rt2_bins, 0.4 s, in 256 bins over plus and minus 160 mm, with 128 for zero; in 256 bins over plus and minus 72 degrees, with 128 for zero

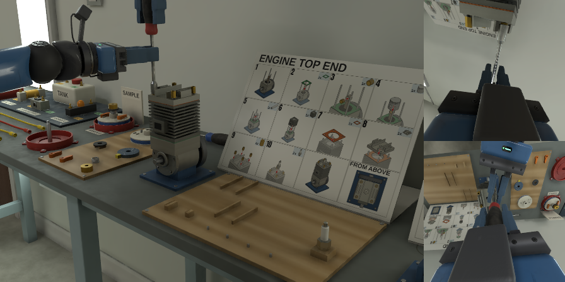R 646 143 349, -1 0 -100, -8 100 0, 33. L 641 144 276, 95 -32 0, 32 95 1, 16. Base. Camera -45 -606 415, 72 61 -31, 65 -76 0

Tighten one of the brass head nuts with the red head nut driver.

0 128 128 128 128 128 74 255 128 128 128 128 128 128 211 128 128 128
